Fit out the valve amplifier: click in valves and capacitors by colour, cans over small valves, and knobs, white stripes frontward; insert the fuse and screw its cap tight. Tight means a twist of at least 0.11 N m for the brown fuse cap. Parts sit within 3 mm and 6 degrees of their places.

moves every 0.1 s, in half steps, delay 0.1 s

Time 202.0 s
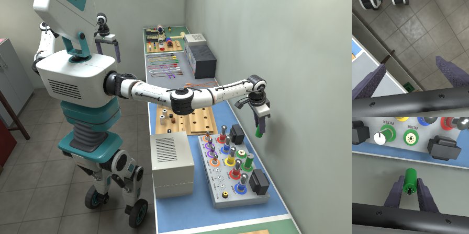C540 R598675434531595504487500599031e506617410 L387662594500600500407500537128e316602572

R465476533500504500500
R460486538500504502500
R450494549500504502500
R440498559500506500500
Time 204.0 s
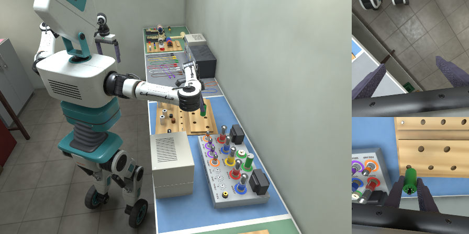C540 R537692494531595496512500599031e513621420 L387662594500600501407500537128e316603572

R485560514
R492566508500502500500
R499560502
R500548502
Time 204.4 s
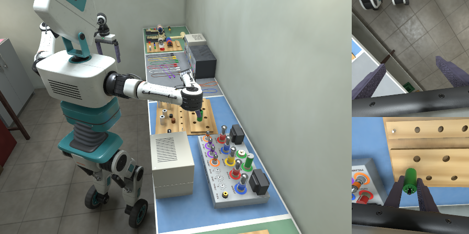C540 R534706496531595495514500599031e515625425 L387662594500600500407500537128e316603572

R500526500
hold
hold
hold
R500504500
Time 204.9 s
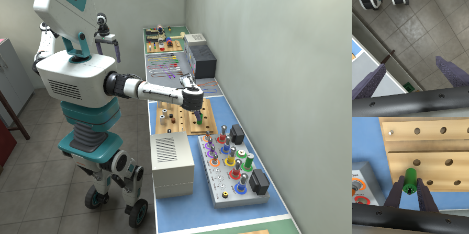C540 R534710496531595496514500599031e516626427 L387662594500600500407500537128e316603572

R500508500
R500510500
R500508500500500500515
hold
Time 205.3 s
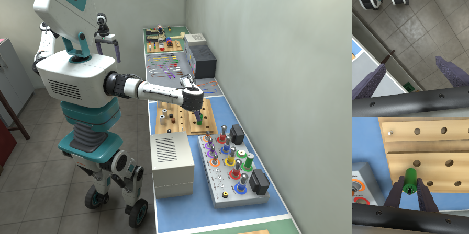C540 R534712496531595496514500599031e516627427 L387662594500600500407500537128e316603572

hold
R500500500
hold
hold
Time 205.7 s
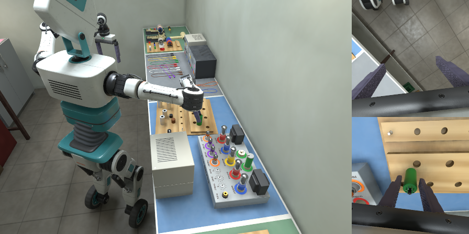C540 R534712496531595496514500599046e516627427 L387662594500600500407500537128e316603572

R500500500500500498500
R500500500499500494500
R500500500498500490500
R502502500499500486500
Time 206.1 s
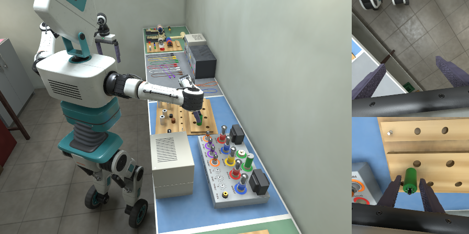C540 R534712496533594495514500599046e516627428 L387662594500600500407500537128e316603572

R502502500499500486500
R502504500498500484500
R502504500496500484500
R504506499495500481500
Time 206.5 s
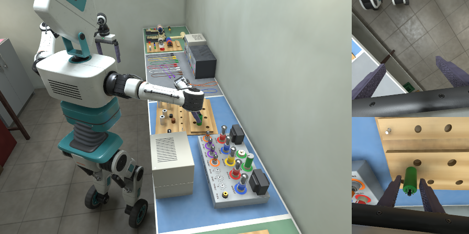C540 R535713496544590494514500599046e517629429 L387662594500600500407500537128e316603572

R504508499496500476500
R504508499498500474500
R504506499496500474500
R502504501497500478500
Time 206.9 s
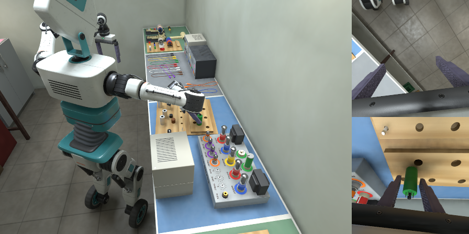C540 R536715496559580492514500599046e518634434 L387662594500600500407500537128e316603572

R502502500498500482500
R502500500497500486500
R500500500497500488500
hold
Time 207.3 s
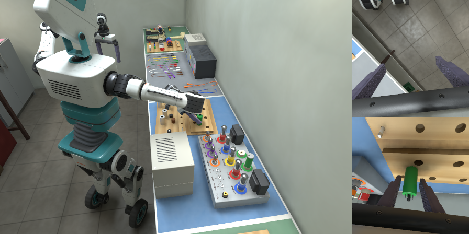C540 R536715496568573490514500599046e518640438 L387662594500600500407500537128e316603572

hold
hold
R500500500500500500460
R502500500500500500460
R500500500500500500460
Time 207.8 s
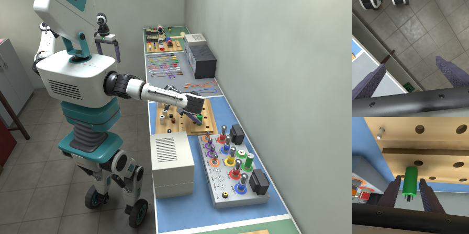C540 R536715496570571490514500599046e518641439 L387662594500600500407500537128e316603572

R500500500500500500460
R500500500500500500490
R500500500500500500490
R500500500500500500490
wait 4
R500492500501500504500
R500482500502502508500
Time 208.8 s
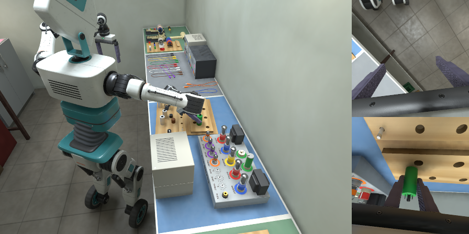C540 R536715496570571490514500599032e518641439 L387662594500600500407500537128e316603572

R500484500501502514500
R498490500503502522500
R500494500504504524500
R498496500505504523500
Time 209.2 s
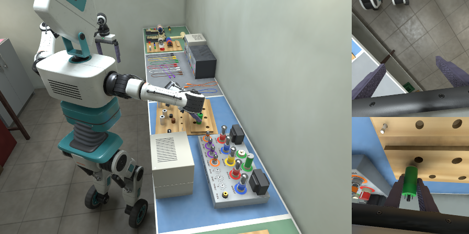C540 R536712496562578490516500599032e518636436 L387662594500600500407500537128e316603572

R498496500505502521500
R498496500505502519500
R500498500504502518500
R500500500504502516500
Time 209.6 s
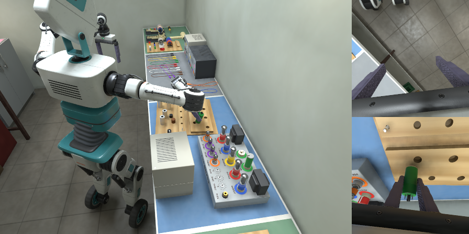C540 R535711496548587492518500598032e517631431 L387662594500600500407500537128e316603572

R500500500502502516500
R498498500502502516500
R498498500504502516500
R500500500504502516500
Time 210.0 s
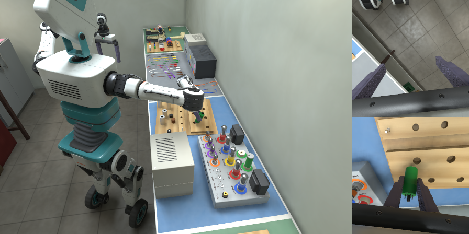C540 R535711496538592492519500598032e517628429 L387662594500600500407500537128e316603572

R500500500504504516500
R498500500504502516500
R500500500504502516500
R500500500504502516500
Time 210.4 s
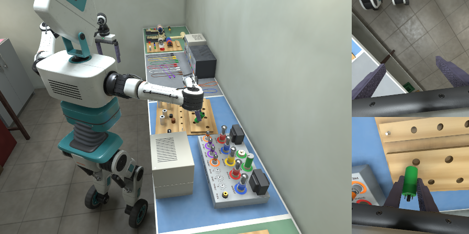C540 R535711496525597495521500598032e516626427 L387662594500600500407500537128e316603572

R498502500504502516500
R498502500504502516500
R500502500504502516500
R500502500504502516500
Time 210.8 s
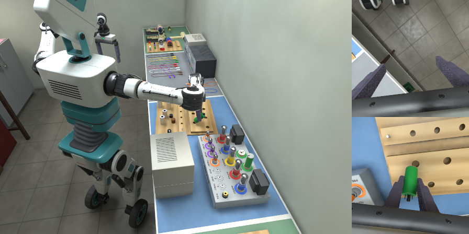C540 R535712496513599497523500597032e516626426 L387662594500600500407500537128e316603572

R498502500504502516500
R498502500504502516500
R498502500504502516500
R498504500506502515500
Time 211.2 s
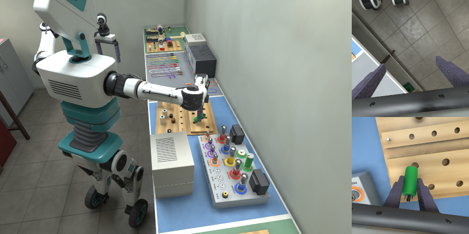C540 R535712496501600500525500597032e516625426 L387662594500600500407500537128e316603572

R500504500506502517500
R500504500505504519500
R498506500505504523500
R498508500508504525500
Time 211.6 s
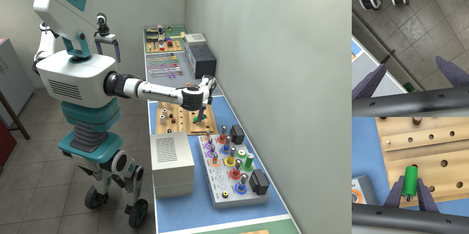C540 R534713496488599504527500596032e516626427 L387662594500600500407500537128e316603572

R498510500508504527500
R498510499509504531500
R498510500510504533500
R498510500510504533500
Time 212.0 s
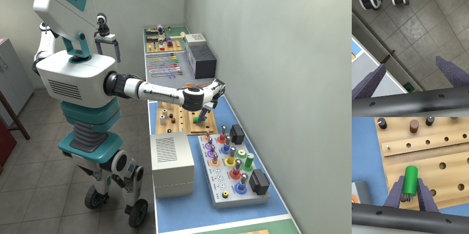C540 R534715497467594511530500596032e517629429 L387662594500600500407500537128e316603572

R496512501512504534500
R498512500512504534500
R498512500509504531500e506534544
R499510502508504525500
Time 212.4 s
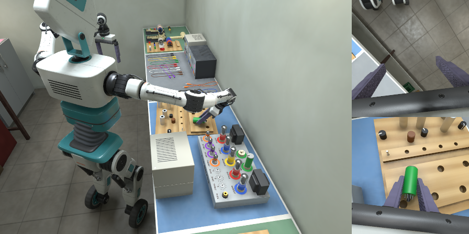C540 R533717497445581520533499594032e518636436 L387662594500600500407500537128e316603572

R500512502506504515500
R500516498502502510500
R500510498
R500504500
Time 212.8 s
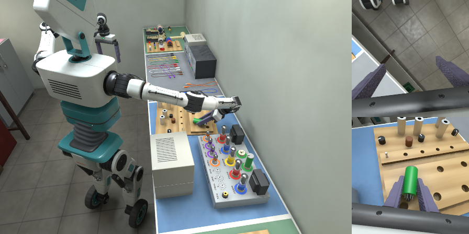C540 R533720497434571525535500594032e519642444 L387662594500600500407500537128e316602572

hold
hold
R500500500500500500513
hold
hold
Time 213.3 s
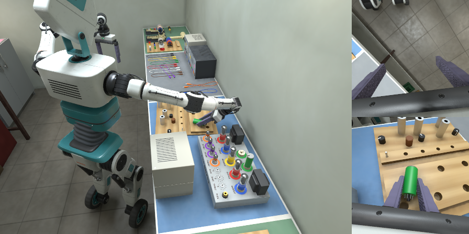C540 R533721497434571525535500594032e519643444 L387662594500600500407500537128e316602572

hold
hold
hold
hold
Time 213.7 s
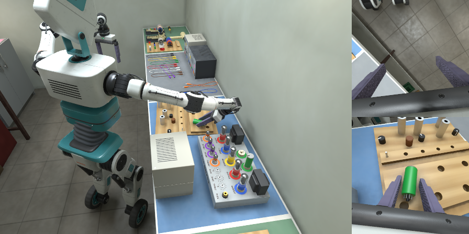C540 R533721497434571525535500594045e519643444 L387662594500600500407500537128e316602572

R500500500499500494500
R502498500495500487500
R502496500493500481500
R500498500493500477500
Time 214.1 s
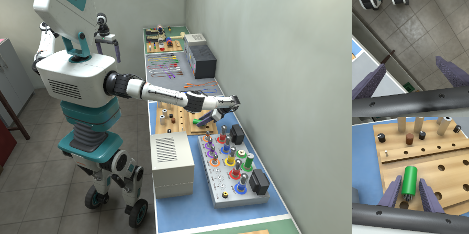C540 R533721497439576523535500594045e519640442 L387662594500600500407500537128e316602572

R502500500493500477500
R502498500493500477500
R502498500491500479500
R502498500491500479500
